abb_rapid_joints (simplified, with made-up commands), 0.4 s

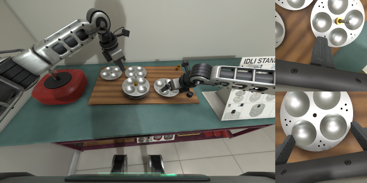R joints 81 57 -99 116 -126 60 56, 475 -204 57, 46 11 -88, 23 -97 0, 110. L joints 77 28 -65 90 -101 93 -3, 506 76 172, 13 -24 -96, -87 -48 0, 0. Torso joints 365. Base. Head 0 50. Camera 117 0 454, 64 0 -77, 0 -100 0
T_ROB_R: MoveAbsJ [80.9,57.1,-99.0,116.3,-126.1,59.8,56.3], v10, fine, tool0;
T_ROB_R: g_MoveTo 109.5;
T_ROB_L: MoveAbsJ [77.3,28.1,-65.4,90.0,-100.6,92.7,-3.2], v10, fine, tool0;
T_ROB_L: g_MoveTo 0.0;
Set_torso [365.1];
Set_base [0.0,0.0,0.0];
Set_head [-0.1,49.9];

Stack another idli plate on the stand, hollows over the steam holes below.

T_ROB_R: MoveAbsJ [83.7,58.3,-99.6,109.6,-109.0,57.2,27.7], v80, fine, tool0;
T_ROB_L: MoveAbsJ [78.3,16.8,-67.8,82.5,-108.3,87.6,12.6], v200, fine, tool0;
T_ROB_L: g_MoveTo 0.5;
Set_base [0.2,0.0,0.0];
